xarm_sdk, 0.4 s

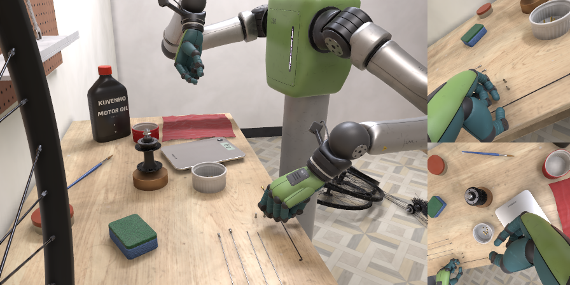R 442 134 259, -12 84 -52, 43 -43 -79, 3, tips 15 33 124, 16 60 125, 6 44 75, -10 40 66, -21 39 59. L 364 462 12, -3 -16 -99, -98 18 0, 5, tips 17 -32 107, 18 -61 108, 6 -44 74, -10 -40 66, -22 -39 60. Camera 743 1043 469, -33 -86 -38, -93 36 0
right.set_servo_cartesian([441.6, 134.4, 258.7, -123.3, -18.1, 19.9])
right.set_gripper_position(30)
right.move_thumb(15.3, 33.4, 124.3)
right.move_index(15.7, 60.0, 125.4)
right.move_middle(6.2, 43.5, 74.6)
right.move_ring(-9.9, 40.1, 65.7)
right.move_little(-21.5, 38.9, 59.4)
left.set_servo_cartesian([364.2, 462.0, 11.9, -179.9, -9.1, -100.4])
left.set_gripper_position(48)
left.move_thumb(17.4, -32.1, 106.8)
left.move_index(18.3, -61.2, 108.1)
left.move_middle(6.3, -43.7, 74.3)
left.move_ring(-10.1, -40.0, 66.3)
left.move_little(-21.7, -39.2, 59.7)

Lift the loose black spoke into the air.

right.set_gripper_position(34)
right.move_thumb(14.6, 33.8, 125.0)
right.move_index(15.2, 60.7, 125.7)
right.move_middle(6.1, 43.4, 73.9)
right.move_ring(-10.0, 40.0, 65.5)
right.move_little(-21.1, 39.1, 59.2)
left.set_servo_cartesian([363.9, 461.7, 2.5, -179.8, -9.1, -100.4])
left.set_gripper_position(47)
left.move_thumb(17.5, -32.0, 106.8)
left.move_index(18.2, -61.4, 108.1)
left.move_middle(6.3, -43.7, 74.4)
left.move_little(-21.4, -39.7, 59.5)
